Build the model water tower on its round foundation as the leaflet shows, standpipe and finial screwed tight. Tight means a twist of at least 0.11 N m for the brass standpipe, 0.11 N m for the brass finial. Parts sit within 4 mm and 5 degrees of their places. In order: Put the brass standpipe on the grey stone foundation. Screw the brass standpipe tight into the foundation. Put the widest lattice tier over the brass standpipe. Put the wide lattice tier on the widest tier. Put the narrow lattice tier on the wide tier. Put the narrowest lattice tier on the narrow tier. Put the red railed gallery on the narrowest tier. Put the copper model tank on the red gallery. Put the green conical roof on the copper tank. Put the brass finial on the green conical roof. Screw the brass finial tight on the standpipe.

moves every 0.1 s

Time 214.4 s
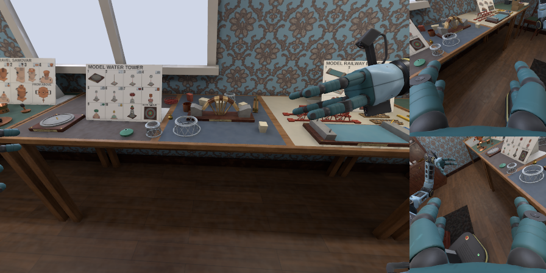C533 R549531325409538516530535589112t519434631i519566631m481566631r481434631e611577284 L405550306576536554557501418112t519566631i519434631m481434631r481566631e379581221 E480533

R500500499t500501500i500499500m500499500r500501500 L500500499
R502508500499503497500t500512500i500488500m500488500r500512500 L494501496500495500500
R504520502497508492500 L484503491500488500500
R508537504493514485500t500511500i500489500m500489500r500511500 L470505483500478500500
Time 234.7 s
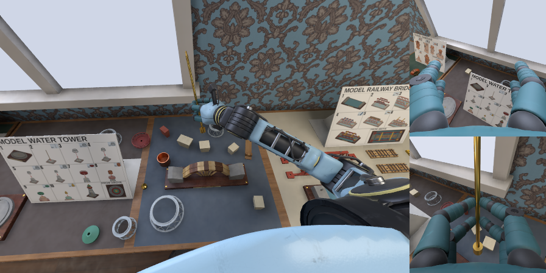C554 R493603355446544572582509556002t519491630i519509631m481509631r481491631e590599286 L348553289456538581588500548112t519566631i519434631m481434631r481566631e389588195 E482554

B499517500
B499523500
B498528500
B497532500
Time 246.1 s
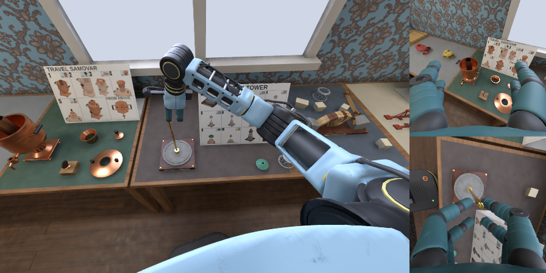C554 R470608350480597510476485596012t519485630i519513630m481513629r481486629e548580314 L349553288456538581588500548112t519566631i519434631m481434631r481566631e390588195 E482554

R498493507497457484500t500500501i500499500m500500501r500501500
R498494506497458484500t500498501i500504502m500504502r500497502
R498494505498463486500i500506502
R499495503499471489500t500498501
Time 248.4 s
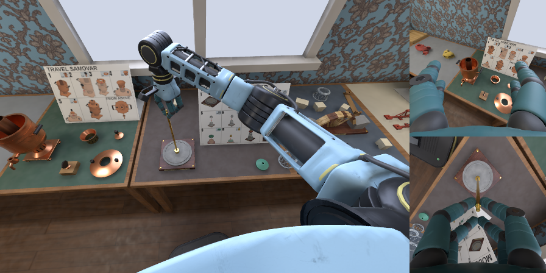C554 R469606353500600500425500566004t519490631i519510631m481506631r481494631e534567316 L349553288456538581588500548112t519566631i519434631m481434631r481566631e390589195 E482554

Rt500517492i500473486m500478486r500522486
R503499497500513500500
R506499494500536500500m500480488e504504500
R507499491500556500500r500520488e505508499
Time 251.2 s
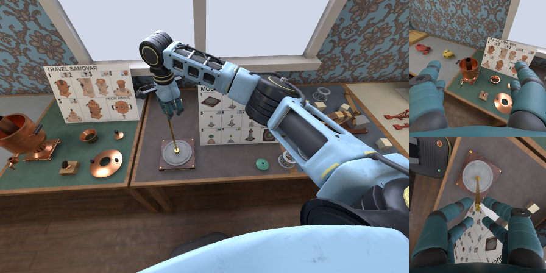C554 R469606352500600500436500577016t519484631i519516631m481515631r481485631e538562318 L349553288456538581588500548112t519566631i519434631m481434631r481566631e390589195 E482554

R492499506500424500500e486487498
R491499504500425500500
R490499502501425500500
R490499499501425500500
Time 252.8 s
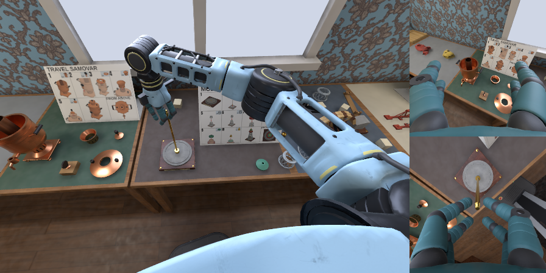C554 R462606346500600500576500435016t519484631i519516631m481515630r481485631e534557317 L349553288456538581588500548112t519566631i519434631m481434631r481566631e390589195 E482554

hold
hold
hold
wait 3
R503499499
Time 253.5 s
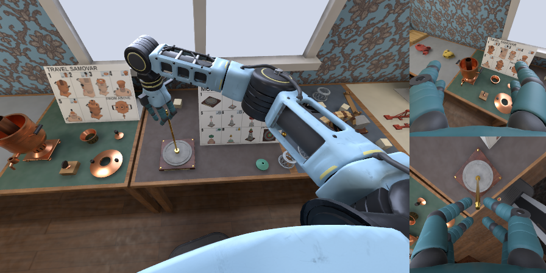C554 R462606345500600500577500436016t519484631i519516631m481515630r481485631e534557317 L349553288456538581588500548112t519566631i519434631m481434631r481566631e390589195 E482554

hold
hold
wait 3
R501500500t500505500i500496500m500496500r500504500
Re498495500
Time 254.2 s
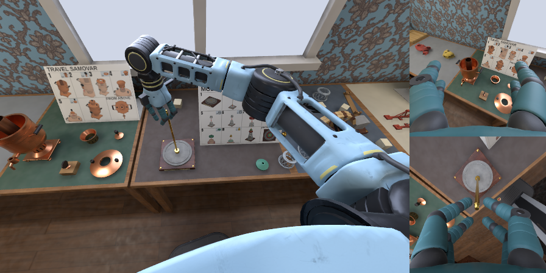C554 R463606345500600500577500436015t519485631i519516631m481515630r481485631e534557317 L349553288456538581588500548112t519566631i519434631m481434631r481566631e390589195 E482554

Rt500505500
Rt500505500i500496500m500496500r500504500
Rt500505500i500496500r500504500
Rt500499500i500496501m500496501
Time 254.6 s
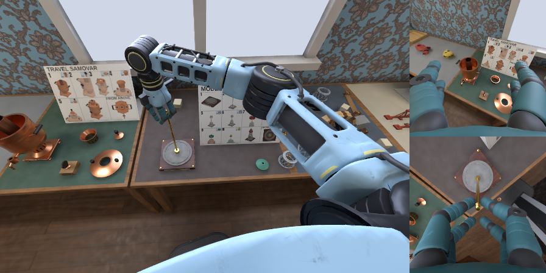C554 R463606346500600500577500436005t519490632i519512631m481510631r481490631e534556317 L349553288456538581588500548112t519566631i519434631m481434631r481566631e390588195 E482554

R502499499i500501500m500496500r500504500
Ri500501500m500496501r500504501
Rm500496500
Rt500504498i500493498m500496498r500503498
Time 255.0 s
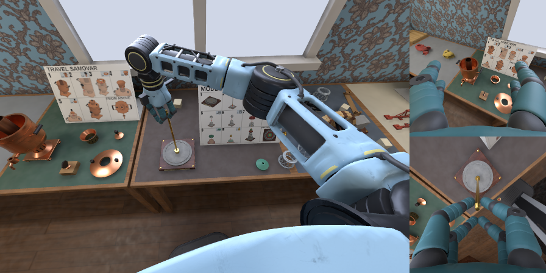C554 R463606346500600500577500436008t519488631i519512631m481507632r481493632e534556318 L349553288456538581588500548112t519566631i519434631m481434631r481566631e390588195 E482554

R501499500500504500500t500511496i500483493m500487493r500512493
R499499502500524500500t500516493i500476488m500479487r500521487
R497499505500547501500t500516493i500476487m500478487r500522487
R497499508500563501500
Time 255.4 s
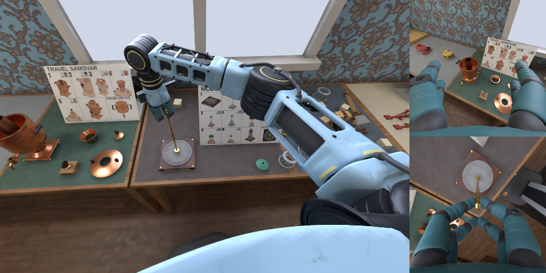C554 R462606347500600500552500415002t518491630i519509631m481505630r481495630e533556317 L349553288456538581588500548112t519566631i519434631m481434631r481566631e390588195 E482554

R498499510500570501500
R500499510500572500500r500520488
R503499510500573500500
R505499510500574500500e495498498
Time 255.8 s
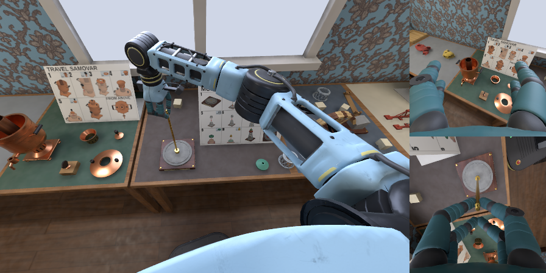C554 R461606351500600500471500404002t518491630i519509631m481505630r481495630e530557316 L349553288456538581588500548112t519566631i519434631m481434631r481566631e390588195 E482554

R508499509500574500500
R510499508500574500500
R511499506500573500500
R513499504500573500500
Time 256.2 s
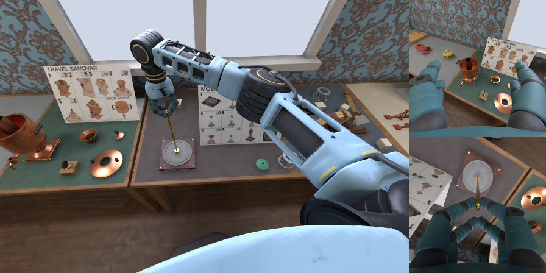C554 R464606354500600500408500460002t518491630i519509631m481505630r481495630e531558316 L349553288456538581588500548112t519566631i519434631m481434631r481566631e390589195 E482554

R513499501500573500500
R514499498500574500500e513505503
R513499496500574500500e513504503
R512499494500573500500
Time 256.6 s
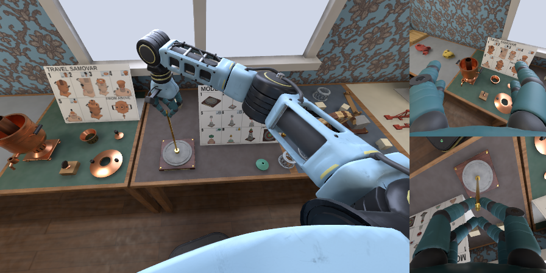C554 R468606353500600500410500544002t518491630i519509631m481505630r481495630e535560317 L349553288456538581588500548112t519566631i519434631m481434631r481566631e390589195 E482554

R511499492500573500500
R509499490500573500500
R507499488500574501500
R505499488500574501500e504509500
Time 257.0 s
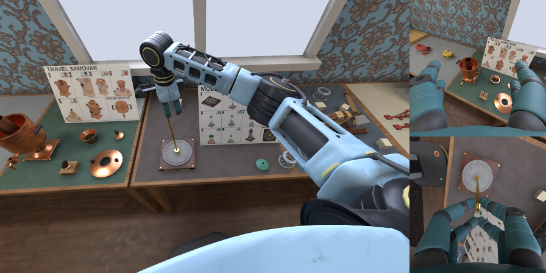C554 R470606350500600501474499597002t518491630i519509631m481505630r481495630e539563318 L349553288456538581588500548112t519566631i519434631m481434631r481566631e390588195 E482554

R503499487500574501500e503509499
R500499487499574500500e498507498
R497499488499573500500
R495499490500573500500
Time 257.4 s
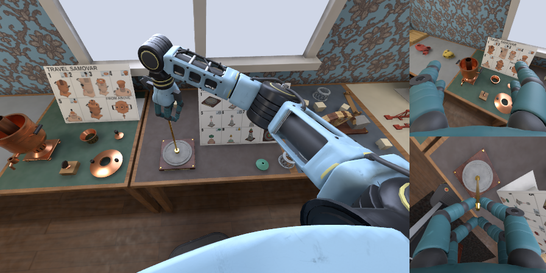C554 R470606347500600500557500582002t518491630i519509631m481505630r481495630e539566317 L349553288456538581588500548112t519566631i519434631m481434631r481566631e390589195 E482554

R493499491500573500500
R492499493500574501500
R491499495500570501500t500511495i500482491m500484491r500516491e487505495
R494499497500549500500t500504498i500494497m500494497r500505497
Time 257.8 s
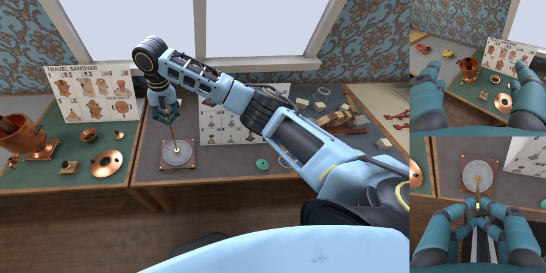C554 R466606345500600500599500514002t518491630i519509631m481505630r481494630e536569315 L349553288456538581588500548112t519566631i519434631m481434631r481566631e390588195 E482554

R499499498501521500500t500499500i500501500m500501500r500499500
R505499499501483500500t500497500i500503500m500503500r500497500
R509500501501453500500t500495500i500505500m500505500r500495500
R512500503500435500500t500494500i500506500m500508500r500493500
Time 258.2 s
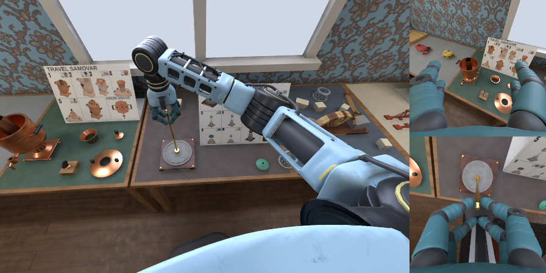C554 R467606345500600501594500534010t518487631i519513631m481509630r481491630e536569316 L349553288456538581588500548112t519566631i519434631m481434631r481566631e390588195 E482554

R512499505500428500500i500504500
R510499507500426500500t500498500m500506501r500495501e507488506
R508499509500425500500
R506500511500424500500
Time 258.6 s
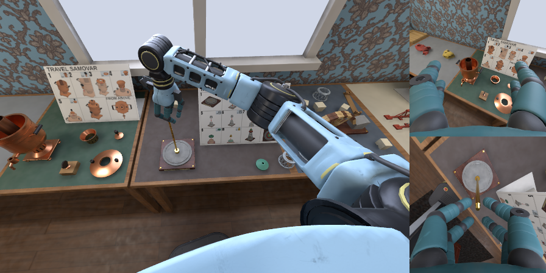C554 R470606348500600500535500594016t518483631i519516631m481515631r481485631e539566317 L349553288456538581588500548112t519566631i519434631m481434631r481566631e390589195 E482554

R504499511500424500500
R501499511500425500500r500499500
R498499510500425500500
R495499510500425500500
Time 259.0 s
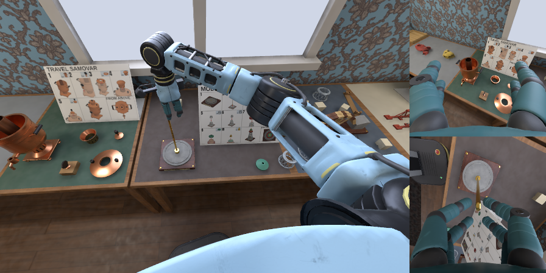C554 R470606352500600500450500587016t518484631i519516631m481515631r481484631e538563318 L349553288456538581588500548112t519566631i519434631m481434631r481566631e390589195 E482554

R493499509500425500500e487487498
R492499506500425500500e486486498
R491499504501425500500
R490499501501424500500
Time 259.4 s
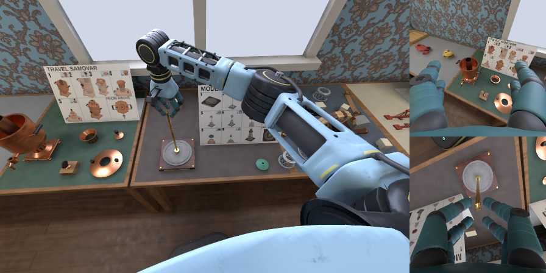C554 R466606354500600500401500517016t518484631i519516631m481515631r481484631e534559317 L349553288456538581588500548112t519566631i519434631m481434631r481566631e390589195 E482554

R490499499501424500500
R490499496500424500500
R491499494500425500500
R492499491500425500500
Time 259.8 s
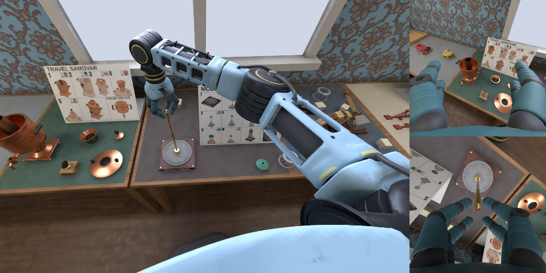C554 R462606352500600500433500426016t518484631i519516631m481515631r481484631e530557316 L349553288456538581588500548112t519566631i519434631m481434631r481566631e390588195 E482554

R494499489501425500500e498497499
R496499488500425500500e500496500
R499500487500425500500e504497501
R502500488500425500500e506499502
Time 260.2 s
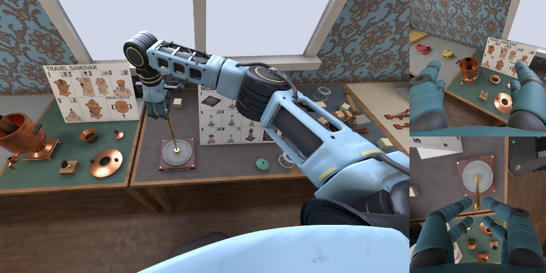C554 R461606349500600500503500400016t518484631i519516631m481515631r481484631e530556316 L349552288456538581588500548112t519566631i519434631m481434631r481566631e390588195 E482554

R504499488500425500500e510499502
R507499488500425500500e509499504
R509499490500429500500
R508499493500449500500
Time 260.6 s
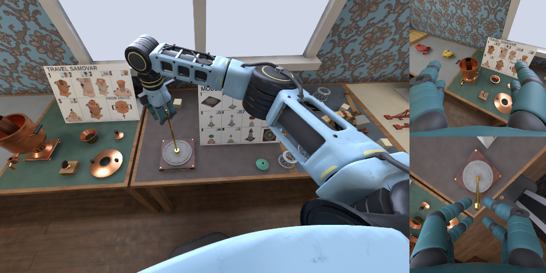C554 R463606346500600501577501437016t518484631i519516631m481515631r481484631e534556318 L349553288456538581588500548112t519566631i519434631m481434631r481566631e390588195 E482554

hold
R502500498500490500500
hold
hold
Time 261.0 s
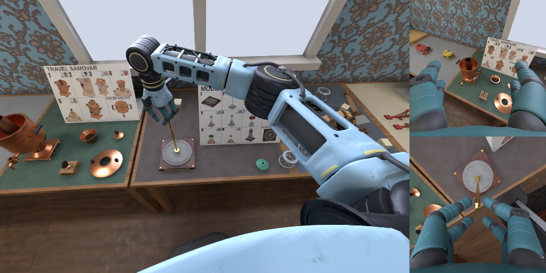C554 R463606345500600501586500449016t518484631i519516631m481515631r481484631e535556318 L349553288456538581588500548112t519566631i519434631m481434631r481566631e390588195 E482554

hold
R502499499t500504500i500495500m500495500r500505500
hold
Rt500504500m500495500r500505500
Rt500504500i500495500m500494500r500505500
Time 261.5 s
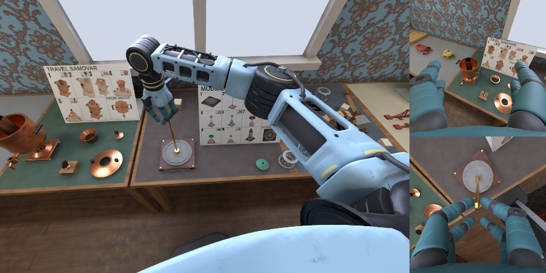C554 R463606345500600500586500449009t518487631i519512631m481511631r481488631e535556318 L349553288456538581588500548112t519566631i519434631m481434631r481566631e390588195 E482554

Rt500504500i500495500m500495500r500505500
Rt500504500i500495500m500495500r500505500
Rt500499500i500500499m500496500r500505500
Rt500505498i500491496m500492497r500507497
Rt500511495i500482491m500484491r500515492
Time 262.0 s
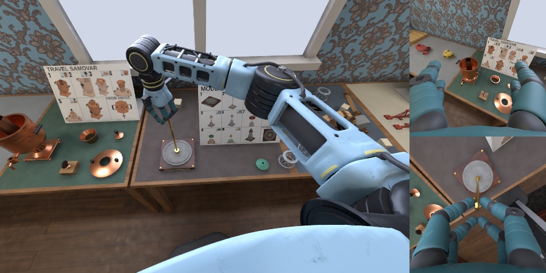C554 R463606345500600501586500449004t518489631i519510631m481506631r481493631e535556318 L349553288456538581588500548112t519566631i519434631m481434631r481566631e390588195 E482554

Rt500516492i500475487m500477486r500522486
R500499501500513500500m500478486
R497499503500537500500t501516493
R495499506500558500500
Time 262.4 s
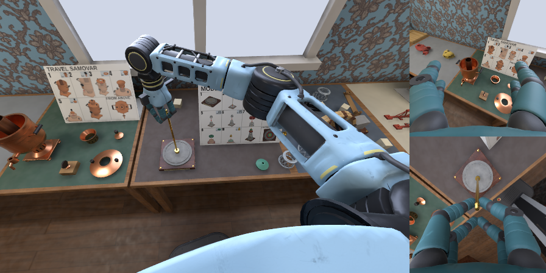C554 R462606346500600500572500430002t518491630i519509631m481505630r481494630e534556318 L349553288456538581588500548112t519566631i519434631m481434631r481566631e390588195 E482554

R495499509500570500500t501515493
R498499511500574501500e489499496
R501499511500575501500e492498497
R503499511500575500500e494498496
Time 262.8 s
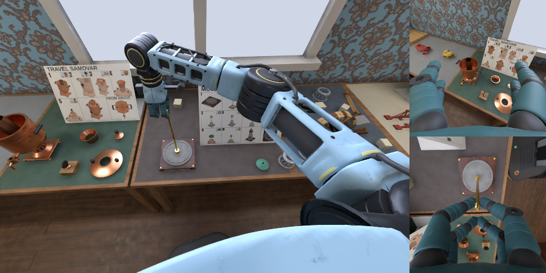C554 R461606350500600500494500400002t518491631i519509631m481505630r481494630e531557316 L349553288456538581588500548112t519566631i519434631m481434631r481566631e390589195 E482554

R506500511500575500500e494500498
R508500510500576500500e497501499
R510499508501576500500e502503500
R512499506501575500500e504502502
